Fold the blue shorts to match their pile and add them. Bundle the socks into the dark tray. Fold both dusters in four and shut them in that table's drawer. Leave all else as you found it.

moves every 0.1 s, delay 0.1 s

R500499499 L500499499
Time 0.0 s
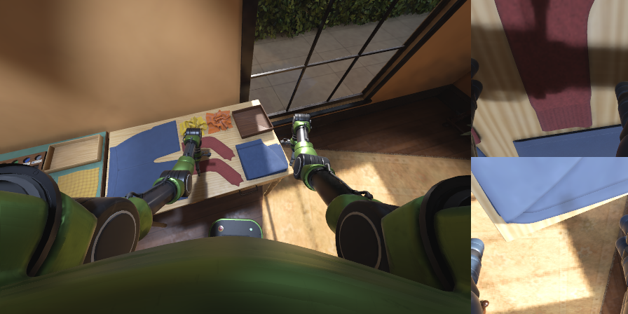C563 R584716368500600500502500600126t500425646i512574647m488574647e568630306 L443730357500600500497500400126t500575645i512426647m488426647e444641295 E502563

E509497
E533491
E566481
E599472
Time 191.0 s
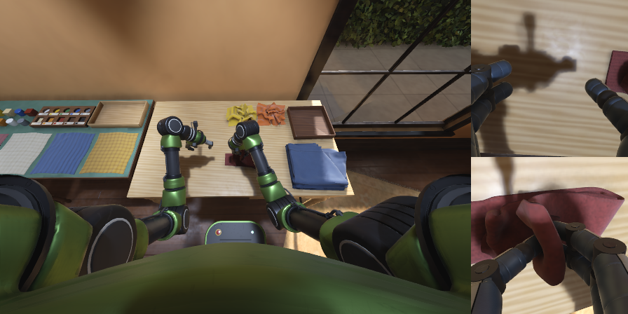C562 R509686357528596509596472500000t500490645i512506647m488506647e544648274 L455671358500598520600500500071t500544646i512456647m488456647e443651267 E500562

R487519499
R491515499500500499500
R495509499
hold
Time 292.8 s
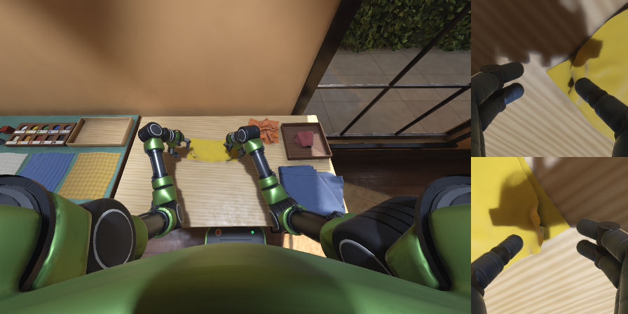C562 R498689360500600500588500452052t500465646i512534647m488534647e545649273 L424686361500600501578499562049t500534646i512467647m488467647e437650270 E500562

R500497515500482500500 L463486499499506500500
R500498513500483500500 L462487497500505500500
R499499512500484500500 L462488494500504500500
R499499511501484500500 L461488492500504501500
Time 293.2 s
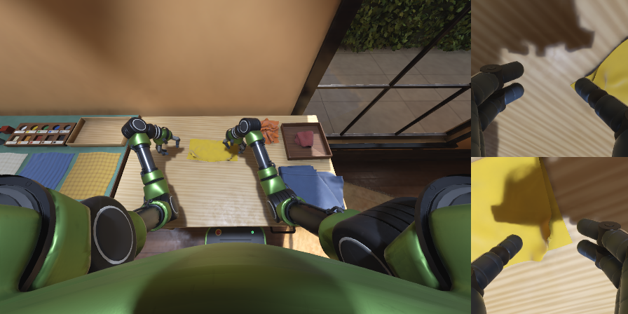C562 R498688366500600500596500472053t500465646i512534647m488535647e544646280 L411681361501600500583499556049t500534646i512467647m488467647e431647275 E500562

R498499511501484500500 L461489490500504501500
R498499510500485500500 L462490490500504500500
R498499509500487500500 L467492490500504500500
R499499506500490500500 L474494492
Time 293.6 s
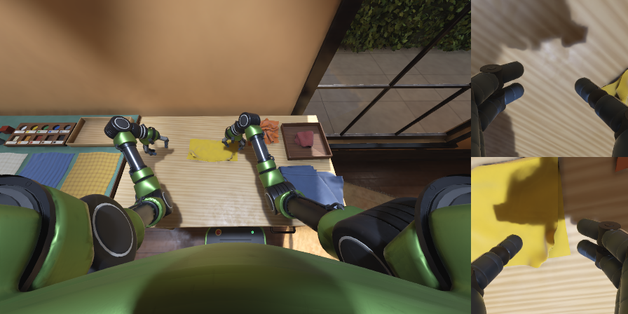C562 R497688370500600501600500491053t500465646i512534647m488535647e542643287 L397677358500600500585499552049t500534646i512467647m488467647e426645278 E500562

R499499503500494500500 L485496494
hold
R501499500500499501500
hold
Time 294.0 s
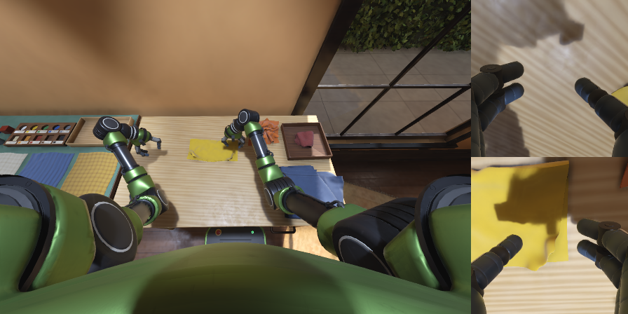C562 R497688372501600500600499500053t500465646i512534647m488535647e542642290 L390676356501600500586499550049t500534646i512467647m488467647e422644279 E500562

hold
hold
R499499496500503500500m500499500 L507500501
R499499493500507500500t500501500 L514500503500499500500t500499500m500501500
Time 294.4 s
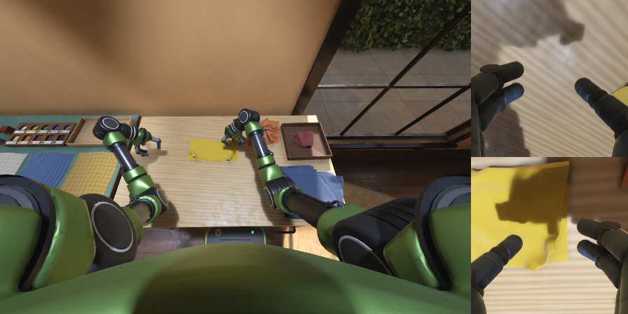C562 R497688372500600500600500500053t500465646i512534647m488535647e541642290 L390676356500600500586500550049t500534646i512467647m488467647e422644279 E500562

R498500490500512500500t500506499i500496500m500496500 L524500505500498501500t500495499i500504499m500504499
R497500488500516499500t500504500 L530501506500497501500t500497500i500503500m500503500
R497500487500518499500t500507498i500494499m500495499 L535502506499496501500t500492498i500507499m500507499
R496500487500519500500t500514497i500488498m500488498 L536503507500496500500t500499500i500502500m500502500
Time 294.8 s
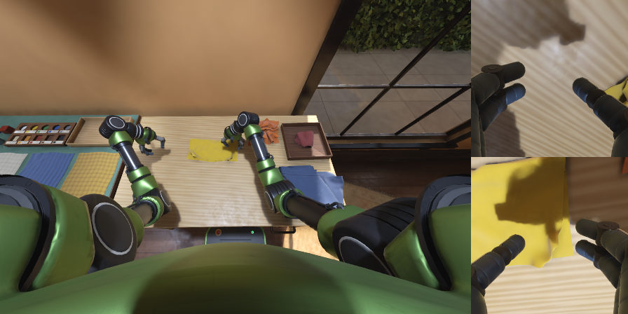C562 R496688369500600500599500488047t500468645i512532647m488532647e542643286 L397677358500600500586500552044t500531645i512469646m488470646e425645278 E500562

R496500487500519500500t500503500i500497500m500497500 L536505506500496500500t500495500i500503500m500503500
R496500488500519500500t500508499i500494499m500494499 L535506506500496500500t500490498i500507499m500507499
R497500489500519500500t500495502i500503501m500502501 L535507505500496500500t500498500i500501500m500502500
R497501490500519500500t500498501i500501501 L535508505500497500500t500494498i500506499m500506499
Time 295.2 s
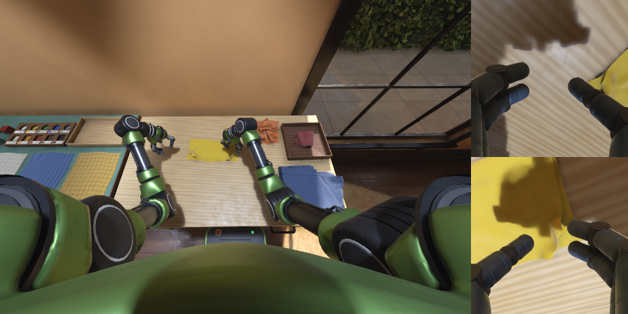C562 R494688365501600500594499466033t500476644i512525646m488526646e542646280 L408678361499600499583501556035t500525645i512474646m488474646e430647277 E500562

R497501491500519499500t500496501i500501501m500501501 L535509504500497500500t500505502i500499501m500498501
R497501491500519499500t500499500i500501500m500501500 L535509504500496501500t500503502i500498501
R497502491500517499500t500504499i500497499m500497499 L535510503i500499501m500498501
R498502492500515500500t500501500i500498500m500498500 L534512503500497500500
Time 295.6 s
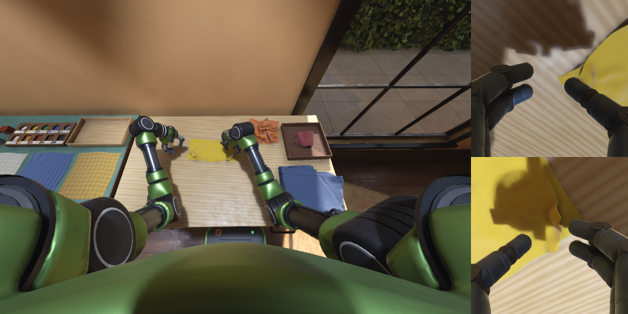C562 R493689362501600499584498446036t500474645i512526647m488526646e542648276 L420682363499600499580502559032t500525645i512476646m488476646e435648274 E500562

R498503493501510500500t500505499i500495499m500496499 L534516503
R499504494t500511497i500491498m500491498 L533519502
R499505495t500499501i500500501m500500501 L528519501
R499504496500500500500i500503501m500502501 L521516500
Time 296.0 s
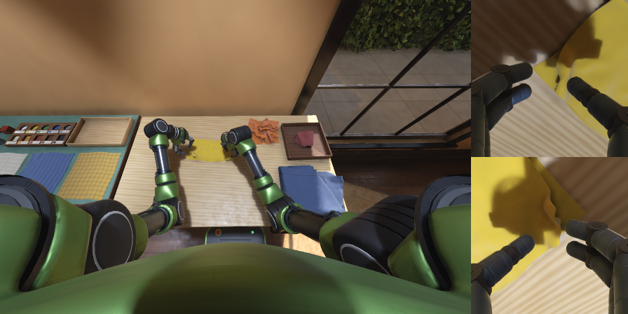C562 R492690360501600499576498435026t500479644i512522646m488522645e543649273 L432687364499600498579502561033t500526646i512476646m488475647e439649272 E500562

L513510499
hold
hold
Rt500499500
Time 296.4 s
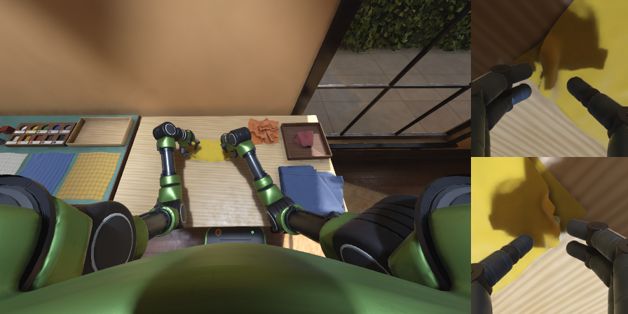C562 R492691359501600499576498435032t500475646i512524647m488524646e543649272 L437691364499600498579502562033t500526646i512476646m488475647e440650271 E500562

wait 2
R501502499 L500502500
R501505499 L500504500
R501509499 L500508500
R501511499 L500511500
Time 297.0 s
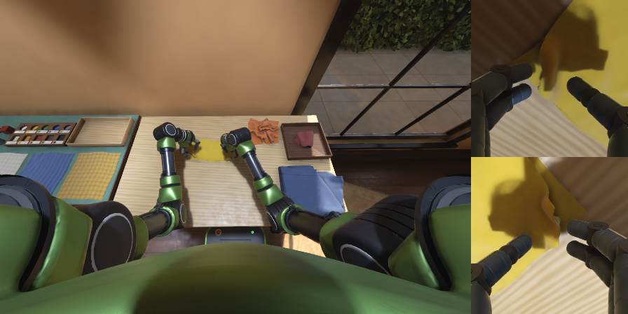C562 R492692359501600499576498435033t500474646i512525647m488524646e543649272 L437692364499600499579502561033t500526646i512476646m488475647e440650271 E500562

R501513499 L499513500
R502513499 L499512500
R502511499 L499510500
R501508499 L500508500
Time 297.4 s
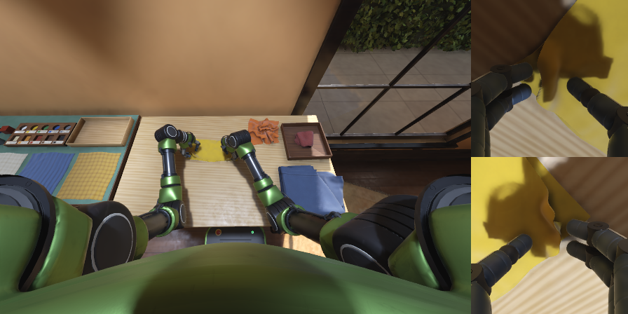C562 R492696359501600499576498435033t500474646i512525647m488524646e543649271 L437696365499600498579502562033t500526646i512476646m488475647e440650270 E500562

R501505499 L500505499
hold
hold
Rt500503500i500497500m500498500 Lt500497500i500503500m500503500
